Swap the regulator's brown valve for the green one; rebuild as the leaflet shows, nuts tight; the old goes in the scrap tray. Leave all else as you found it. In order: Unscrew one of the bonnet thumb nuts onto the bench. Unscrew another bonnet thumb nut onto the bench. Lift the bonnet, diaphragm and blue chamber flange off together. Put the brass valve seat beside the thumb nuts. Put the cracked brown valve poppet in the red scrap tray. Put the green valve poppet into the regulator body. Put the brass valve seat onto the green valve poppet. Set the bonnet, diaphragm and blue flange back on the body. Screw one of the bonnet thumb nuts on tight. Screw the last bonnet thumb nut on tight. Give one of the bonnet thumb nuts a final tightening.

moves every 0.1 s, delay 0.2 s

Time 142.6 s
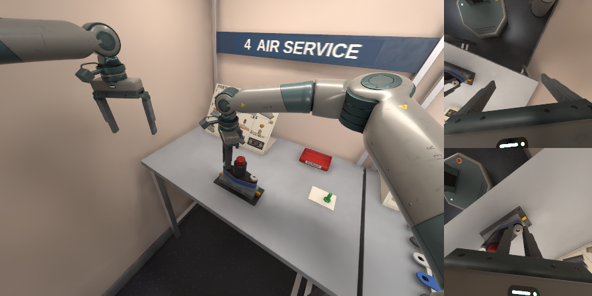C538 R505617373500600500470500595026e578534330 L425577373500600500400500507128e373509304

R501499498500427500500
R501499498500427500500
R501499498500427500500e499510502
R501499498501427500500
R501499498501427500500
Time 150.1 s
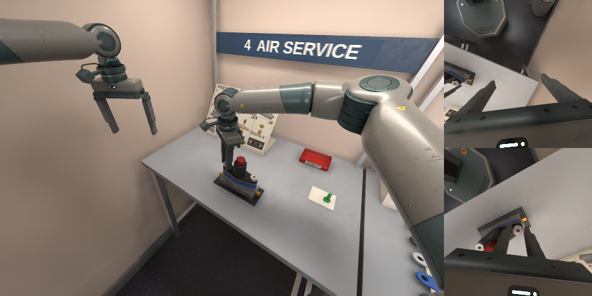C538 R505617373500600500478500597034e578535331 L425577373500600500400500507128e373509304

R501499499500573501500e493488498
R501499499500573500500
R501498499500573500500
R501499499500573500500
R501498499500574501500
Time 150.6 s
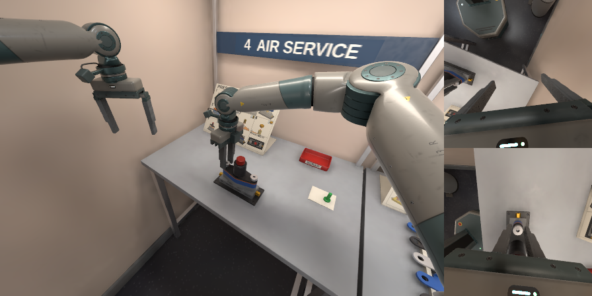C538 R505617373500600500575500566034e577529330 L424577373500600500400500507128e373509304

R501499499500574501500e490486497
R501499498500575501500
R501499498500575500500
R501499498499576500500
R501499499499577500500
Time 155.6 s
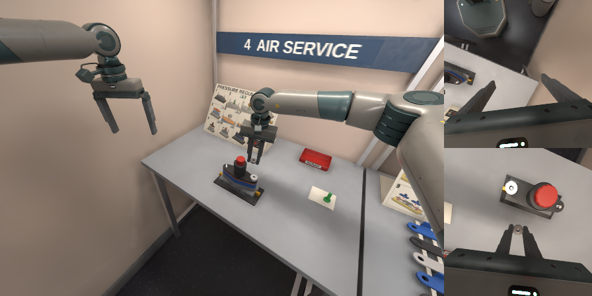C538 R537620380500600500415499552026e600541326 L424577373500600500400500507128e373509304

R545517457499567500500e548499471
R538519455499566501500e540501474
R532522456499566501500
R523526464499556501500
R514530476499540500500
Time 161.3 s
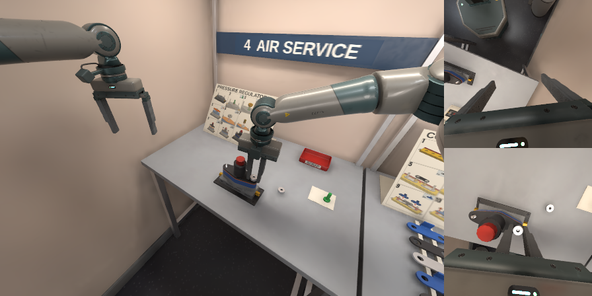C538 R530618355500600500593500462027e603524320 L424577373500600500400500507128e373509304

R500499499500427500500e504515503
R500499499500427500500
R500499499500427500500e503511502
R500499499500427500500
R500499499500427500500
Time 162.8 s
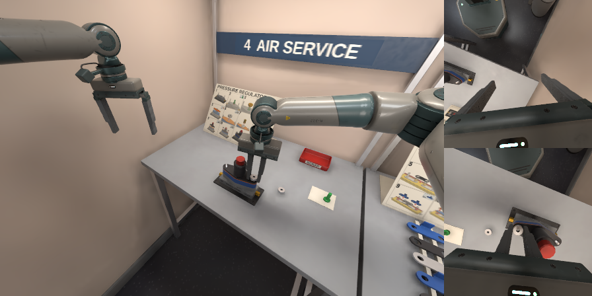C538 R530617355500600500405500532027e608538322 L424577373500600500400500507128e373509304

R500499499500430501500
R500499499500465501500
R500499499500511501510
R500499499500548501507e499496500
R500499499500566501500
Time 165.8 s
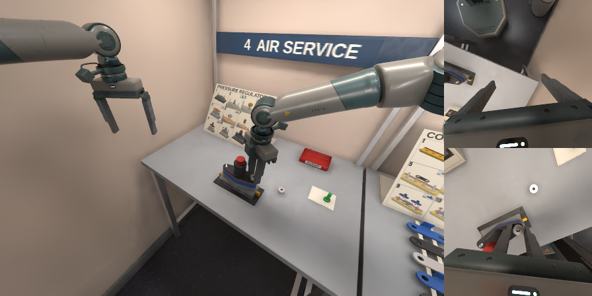C538 R530617355500600500529500404034e601518318 L424577373500600500400500507128e373509304

R501499499500429500500e506517504
R501499499500427500500
R501499499501427500500
R501499499501427500500e505515503
R501499499501427500500
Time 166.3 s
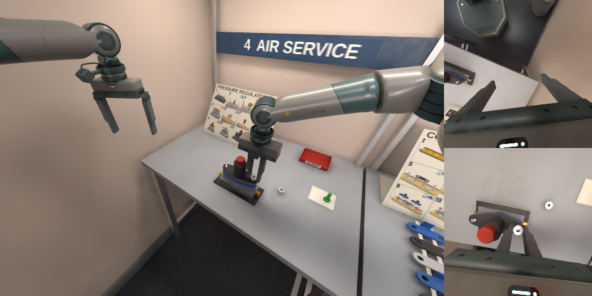C538 R530617355500600500589500454027e603523320 L424577373500600500400500507128e373509304

R500499499500427500500
R500499500500427500500e503514503
R500499499500427500500
R500499499501427500500
R500499499501426500500e502512502
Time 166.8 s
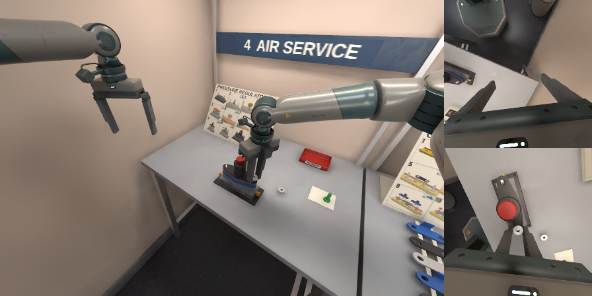C538 R530617355500600500583500556027e606529320 L424577373500600500400500507128e373509304

R500499499501426500500
R500499499500427500500
R500499499500427500500e501510502
R500499499500427501500
R500499499500427501500
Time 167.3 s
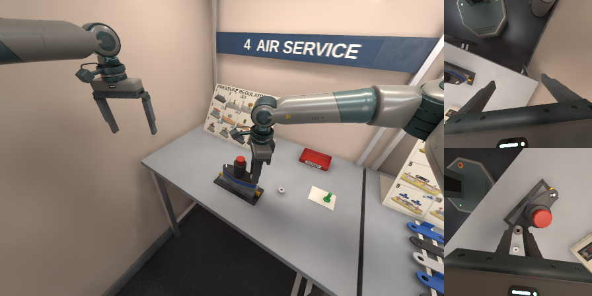C538 R530617355500600500490500600027e607534321 L424577373500600500400500507128e373509304

R500499499500427500500e501511502
R500499498500427500500
R500499498500427500500
R500499498500426500500e501508501
R500499498500426500500
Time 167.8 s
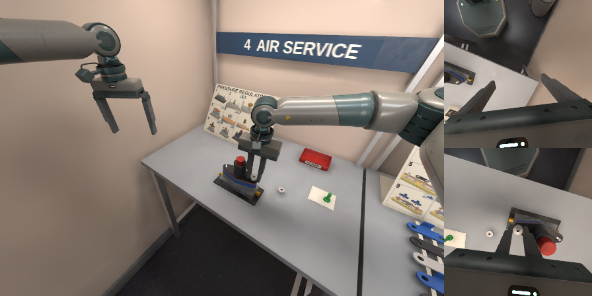C538 R530617355500600500408500540027e608538321 L424577373500600500400500507128e373509304

R500499498500427500500
R500499498500438500500
R501499498500460500500e500504501
hold
hold
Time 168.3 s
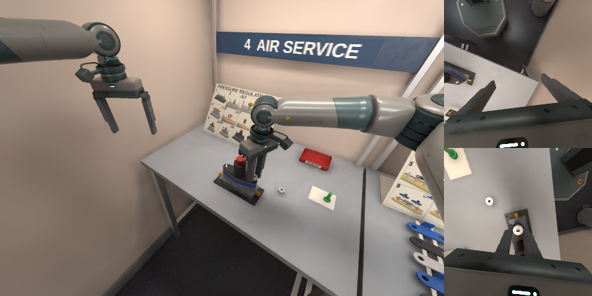C538 R530617355500600500420500441027e608541322 L424577373500600500400500507128e373509304

hold
hold
R501499498500523500510
R501499498500547500507
R501499499500565500500e498495500
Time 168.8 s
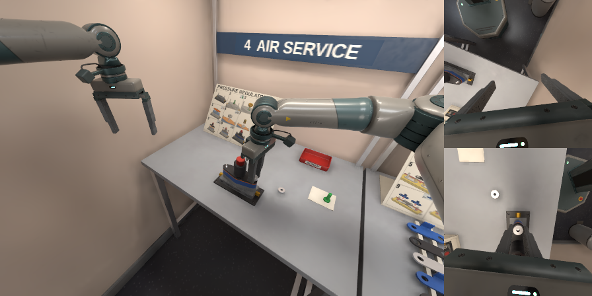C538 R530617355500600500431500428027e608542322 L424577373500600500400500507128e373509304

R500499500500571500500
R500499500500573501500
R500499499500573501500e499492499
R501499499500573500500
R501499499500573500500
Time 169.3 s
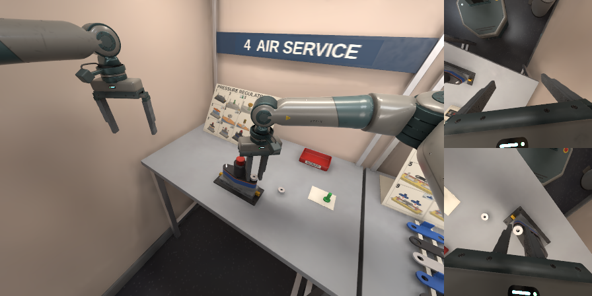C538 R530617355500600500400500504034e608539322 L424577373500600500400500507128e373509304

R501499499500573500500e496492500
R501499499500573500500
R501499499500573500500
R501499499500573501500e497491499
R501499499500573501500
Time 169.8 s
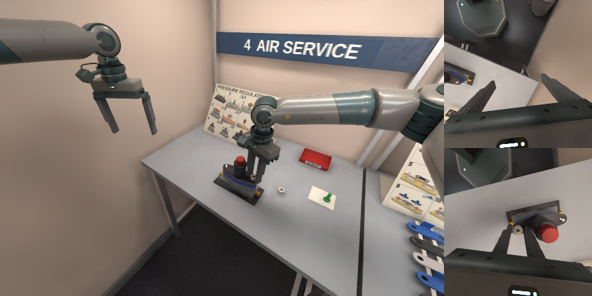C538 R530617355500600500455500589034e607535321 L424577373500600500400500507128e373509304

R501499498500573500500
R500499499500573500500
R500499499500574500500e494489500
R501500499500574500500
R501499499500573500500
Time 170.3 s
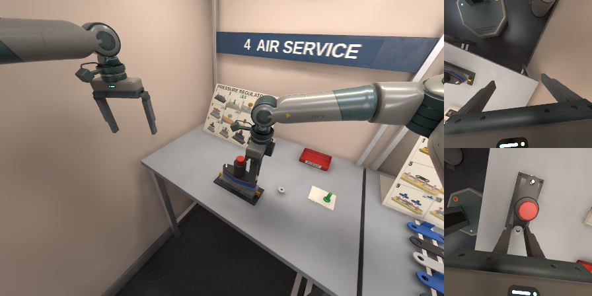C538 R530617355500600500557500582034e606531321 L424577373500600500400500507128e373509304

R501499498500573500500e494488499
R500499499500573500500
R500499499500573500500
R501499499500573500500e493486498
R501499499500573500500
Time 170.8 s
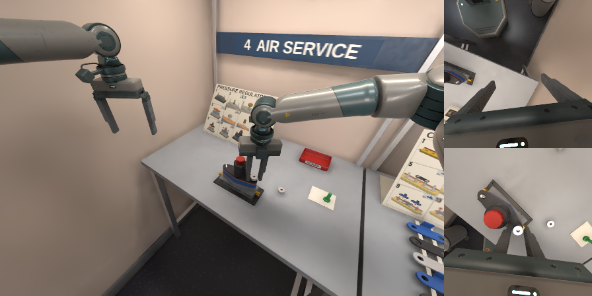C538 R530617355500600500599500489034e604526320 L424577373500600500400500507128e373509304

R501499499500573500500
R501499498500570500500
R501499499500535500500
R501499499500489500466e501503501
R501499499500451500500
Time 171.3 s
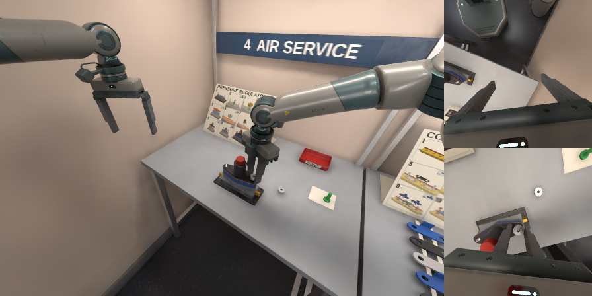C538 R530617355500600500539500408034e602519319 L424577373500600500400500507128e373509304

R501499499500434500500
R501499499500428500500
R501499499501427500500e504516504
R501499499501427500500
R501499499500427500500
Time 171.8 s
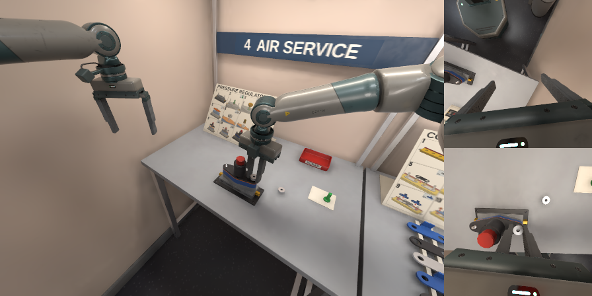C538 R530617355500600500580500440026e603523319 L424577373500600500400500507128e373509304

R500499499500427500500
R500499499500427500500e503513503
R500499499500427500500
R500499499500427500500
R500499499500427500500
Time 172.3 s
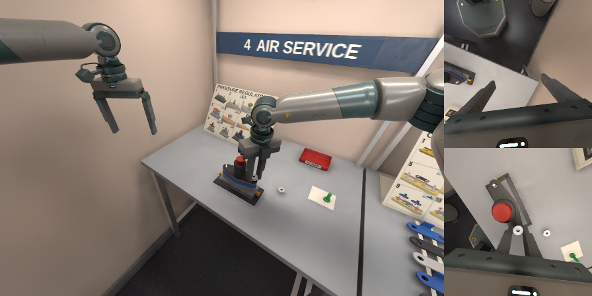C538 R530617355500600500591500541026e605529320 L424577373500600500400500507128e373509304

R500499499500427501500e502512502
R500499499500427501500
R500499499500427500500
R500499499500427500500
R500499499500426500500e501511502
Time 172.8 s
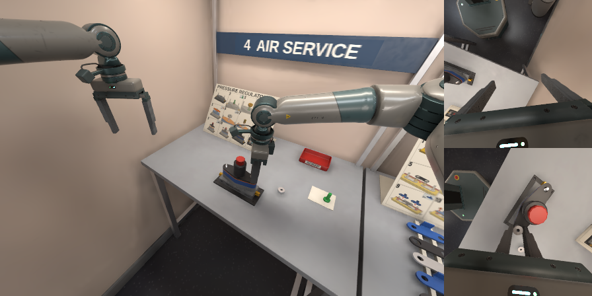C538 R530617355500600500508500600026e607533321 L424577373500600500400500507128e373509304

R500499499500426501500
R500499499500427501500
R500499499500427500500e502509501
R500499498500427500500
R500499498500427500500
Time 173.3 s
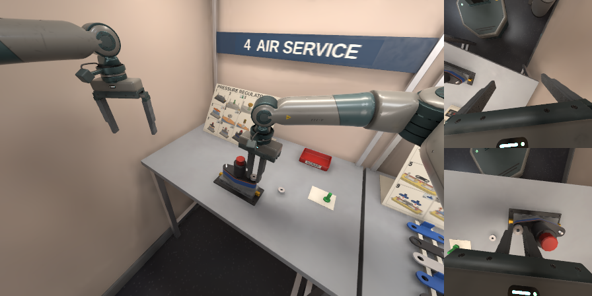C538 R530617355500600500416500554026e608538321 L424577373500600500400500507128e373509304

R500499498500427500500e501508501
R500499498500427500500
R500499498500456500500
R501499499500502500500
R501499499500542501510e499497500
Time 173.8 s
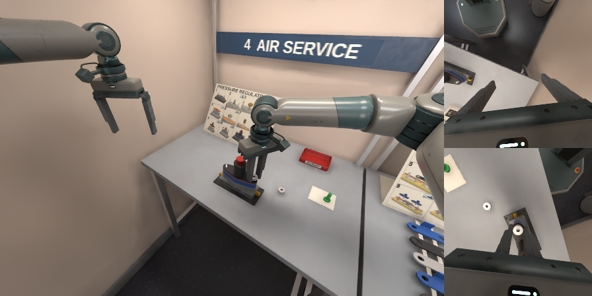C538 R530617355500600500412500453026e608541322 L424577373500600500400500507128e373509304

R501499499500564501508
R501499499500571500500
R500499499500573500500e497492500
R500499499500573500500
R501499499500573500500
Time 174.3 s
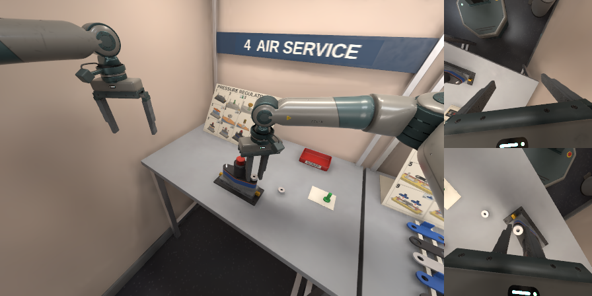C538 R530617355500600500400500496034e608540322 L424577373500600500400500507128e373509304

R501499498500573501500e498492499
R501499498500573501500
R501499499500573501500
R501499499500573500500e496491500
R500499499500573500500
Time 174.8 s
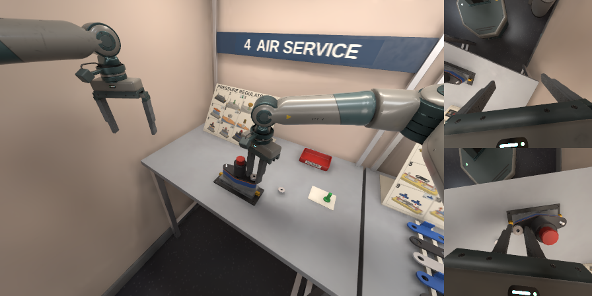C538 R530617355500600500448500585034e607536321 L424577373500600500400500507128e373509304

R500499499500573500500
R501499499500573501500e496490499
R501499499500573501500
R501499499500573500500
R500499499500573500500e494490500
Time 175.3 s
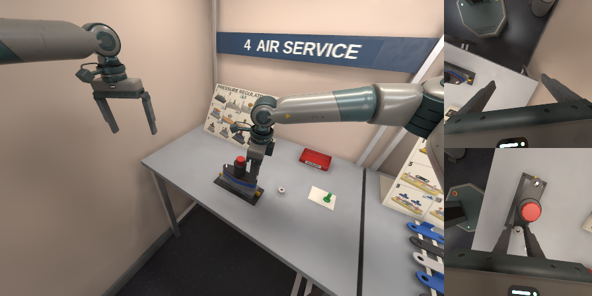C538 R530617355500600500550500587034e606532321 L424577373500600500400500507128e373509304

R501499499500573500500
R501499499500573500500e494487499
R501499499500573500500
R501498499500573500500
R501499498500574500500e493486498
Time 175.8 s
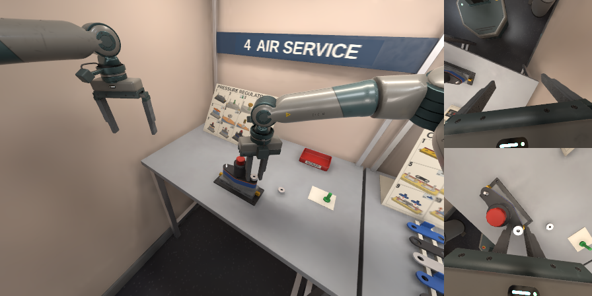C538 R530617355500600500600500498034e605526320 L424577373500600500400500507128e373509304

R501499499500574500500
R500499499500573500500
R500499499500562500500e491486498
R501499499500540500500
hold
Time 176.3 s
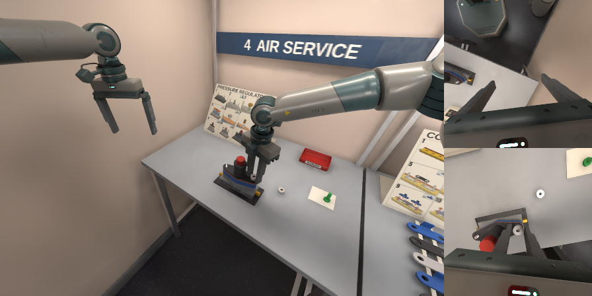C538 R530617355500600500546500411034e602520319 L424577373500600500400500507128e373509304

hold
hold
hold
R500499499500476500466
R500499498500452500500
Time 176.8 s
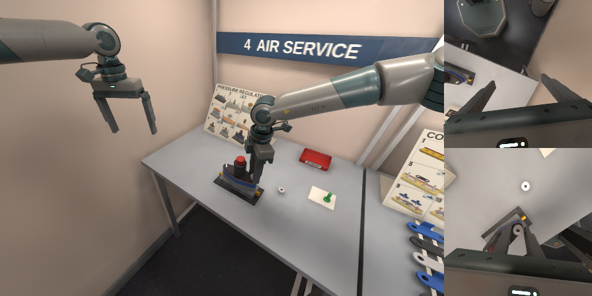C538 R530617355500600500512500401034e600517318 L424577373500600500400500507128e373509304

R500499499500435501500
R500499499500429501500e507517504
R500499499500427500500
R500499499501427500500
R500499499501427501500
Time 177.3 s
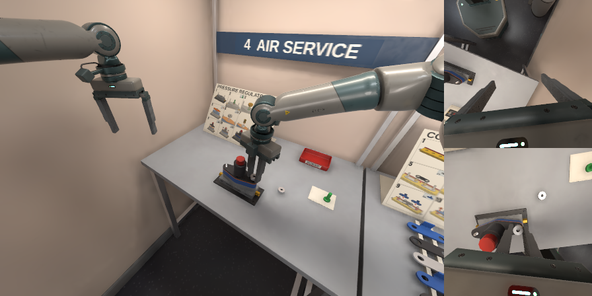C538 R530617355500600500569500427027e603522319 L424577373500600500400500507128e373509304

R500499499500427501500
R500499499500427500500e503514503
R500499499500427500500
R500499499500427501500
R500499499500427501500e504514502
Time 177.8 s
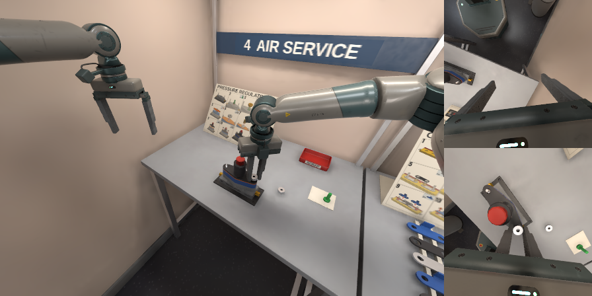C538 R530617355500600500597500525027e605528320 L424577373500600500400500507128e373509304

R500499499500427501500
R500499499500427500500
R500499499500427500500e502512502
R500499499500427501500
R500499499500427501500e503510501
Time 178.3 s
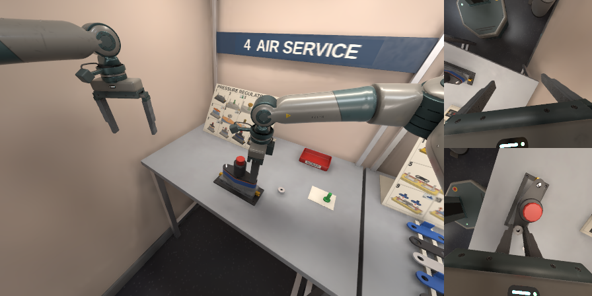C538 R530617355500600500525500597027e606533321 L424577373500600500400500507128e373509304

R500499499500427500500
R500499499500426500500
R500499499500426500500e500510502
R500499499500427500500
R500499499500427500500
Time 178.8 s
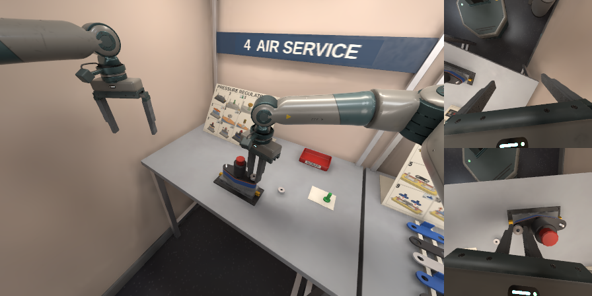C538 R530617355500600500427500568027e608537321 L424577373500600500400500507128e373509304

R500499499500427500500e502509501
R500499499501427500500
R500499499501430500500
R500499499500465500500
R500499499500511500510e500499500
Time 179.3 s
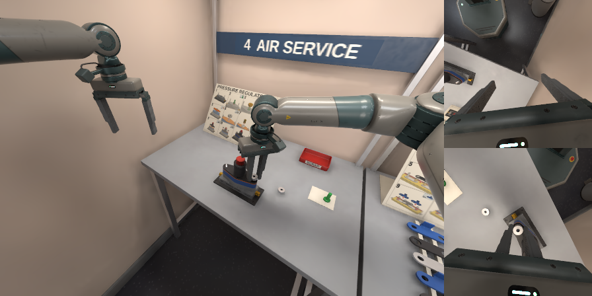C538 R530616355500600500405500468027e608540322 L424577373500600500400500507128e373509304

R500499499500548500507
R501499498500566500500
R501499498500571500500e499492499
R501499499500573500500
R501500499500573500500
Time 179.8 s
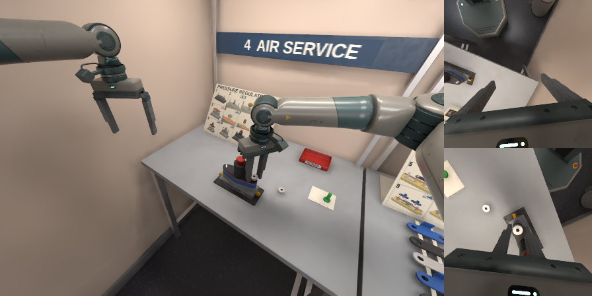C538 R530616355500600500402500479034e608540322 L424577373500600500400500507128e373509304

R501500499500573501500e498491499
R501499499500573501500
R501499499500573501500
R501499499500573500500
R501499499500573500500
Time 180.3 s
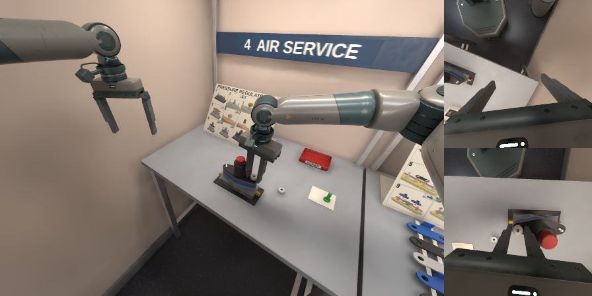C538 R530616355500600500434500575034e608536321 L424577373500600500400500507128e373509304

R500499499500573500500e495490500
R500499499500573500500
R501499499500573500500
R501499499500574500500
R501499499500574500500e496489499
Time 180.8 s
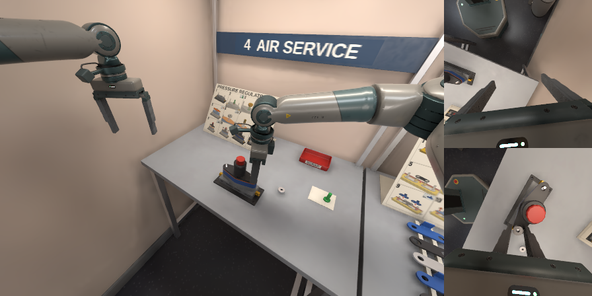C538 R530617355500600500534500594034e606532321 L424577373500600500400500507128e373509304

R501499499500573500500
R500498499500573500500
R500499498500573500500e495487498
R500499499500573500500
R501499499500573500500
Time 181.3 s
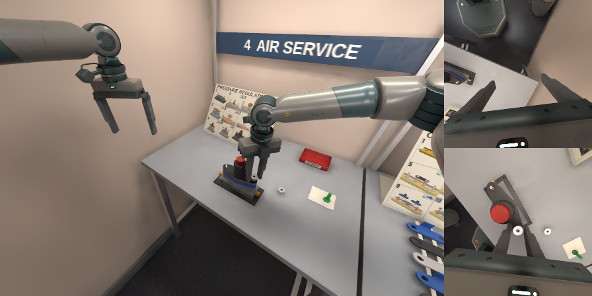C538 R530617355500600500599500515034e605528320 L424577373500600500400500507128e373509304

R501499499500573500500
R501499499500573500500e492484498
R501499498500573500500
R501499499500543500500
R501499499500497500500
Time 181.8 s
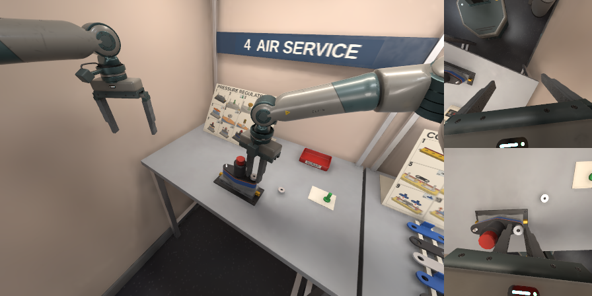C538 R530617355500600500560500420034e603521319 L424577373500600500400500507128e373509304

R501499499500457500466
R501499499500437500500
R501500499501430500500e506516503
R501500499501427500500
R501500499501427500500
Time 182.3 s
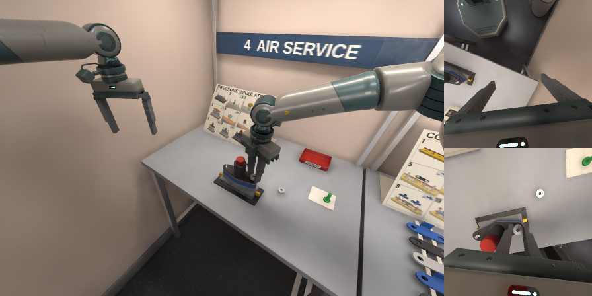C538 R530616355500600499562500422027e603522319 L424577373500600500400500507128e373509305

R501500499500427500500
R501500500500427501500e504515503
R500500500500427501500
R500500500500426501500
R500500499500426501500
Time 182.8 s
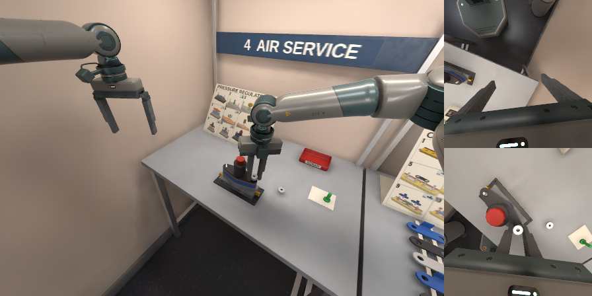C538 R530616355500600500599500517026e605527320 L424577373500600500400500507128e373509304

R500500499500427501500e503513502
R500500499500427501500
R500500499500427501500
R500500499500427500500
R499500499500427500500e502511502
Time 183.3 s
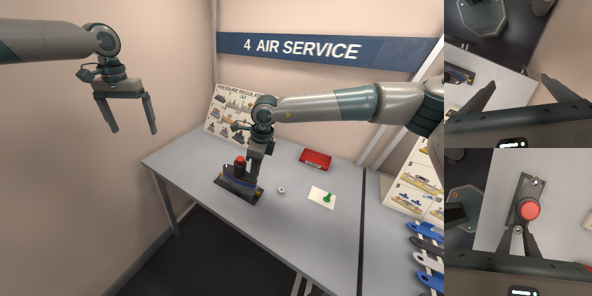C538 R530616355500600500533500595026e606532321 L424577373500600500400500507128e373509304

R499500499500427501500
R499500498500426500500
R500499498500426500500e500510502
R500499498500427500500
R500499498500427500500
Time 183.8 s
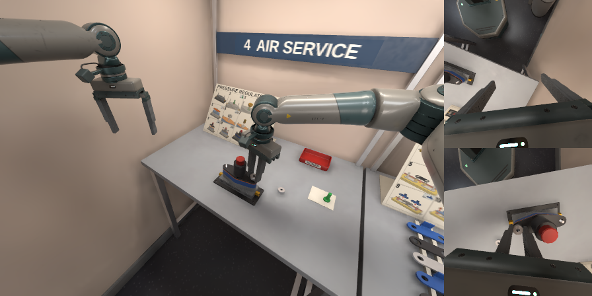C538 R530616355500600500433500574026e607537321 L424577373500600500400500507128e373509304

R500498498500427500500e500510502
R500497498500427500500
R500496498500427500500e500505501
R500496498500437500500
R501496498500460500500
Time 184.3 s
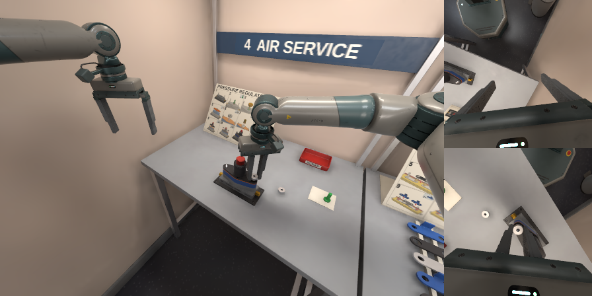C538 R530616355500600500403500477026e608540321 L424577373500600500400500507128e373509304

R501496498500481500500
hold
hold
hold
R505492496500505500500
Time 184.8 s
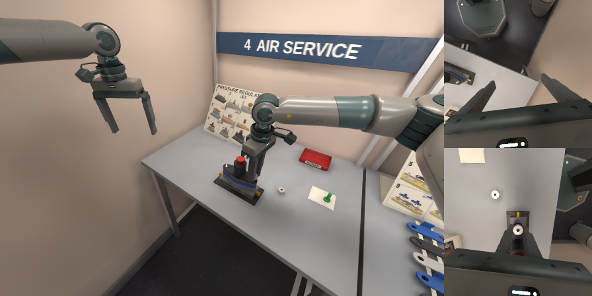C538 R530615355500600500430500428026e609541322 L424577373500600500400500507128e373509304

R512488493500512500500
R527495484500529500500
R542510476500546500500
R553527470500559500500e550511470
R559538467499564501500e551518466
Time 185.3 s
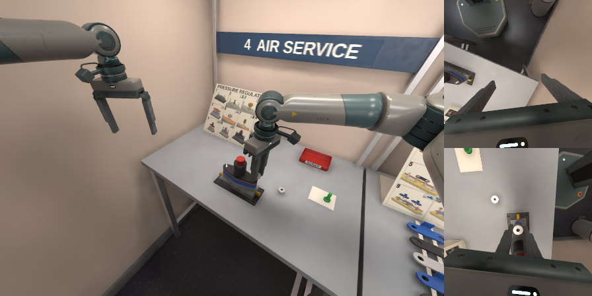C538 R534613353500600500422500438026e612540319 L424577373500600500400500507128e373509304

R559545466499565501500e552522462
R554547468499562500500
R541543475499547500500
R526536483500530500500
R513524491500515500500
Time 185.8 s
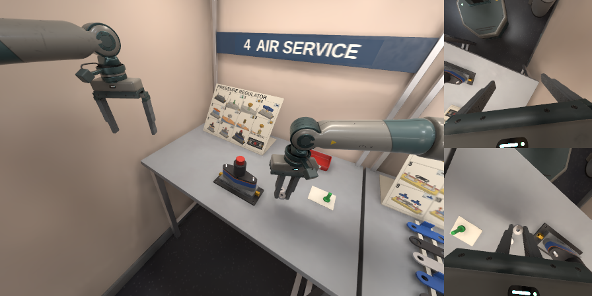C538 R556628340499600500403499522026e633547305 L424577373500600500400500507128e373509305

R505513496
R501505498
R500502499500500500520
hold
hold
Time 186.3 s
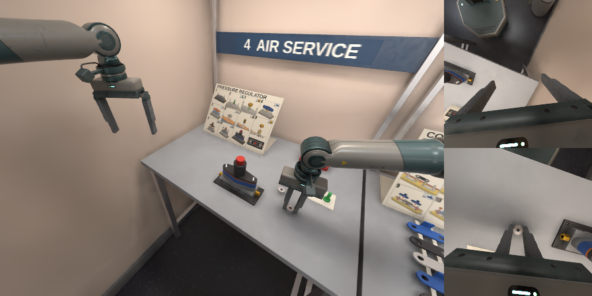C538 R563638336500600500412500548026e638553300 L424576373500600500400500507128e373509305

hold
hold
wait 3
R499499500
hold
hold
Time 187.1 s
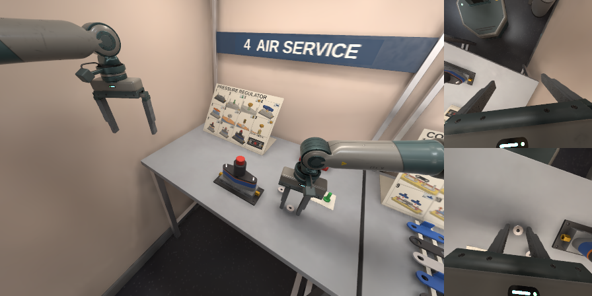C538 R563639336500600500412500547046e638553300 L424576373500600500400500507128e373509305

hold
hold
R500490499
R498479500500502500500
R489466505500513500500
R478457512500526500500e480475517
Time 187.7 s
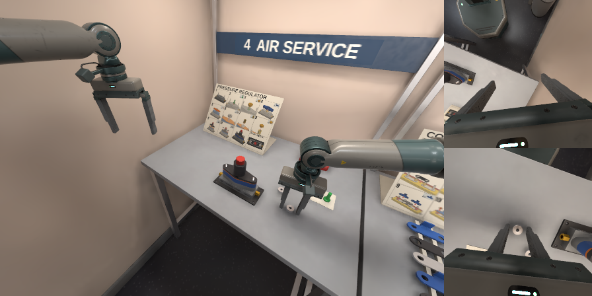C538 R563637336499600500412500547046e638553301 L424577373500600500400500507128e373509305

R465453520500538500500e469471526
R456453526500545500536e458468532
R450455529500548500500
R446457531500550500500
R445458531500550500500
